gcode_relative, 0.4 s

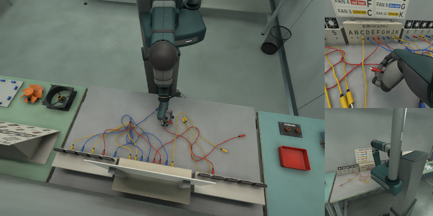R 449 -40 30, 47 39 -79, 64 -77 0, 1, tips 18 35 106, 18 57 108, 6 46 62. Base. Camera 790 -132 943, -44 6 -90, 17 98 -1

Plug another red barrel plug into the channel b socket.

G91 G1 X69.8 Y-6.5 Z18.6 A5.4 B1.2 C-3.4 S0.0
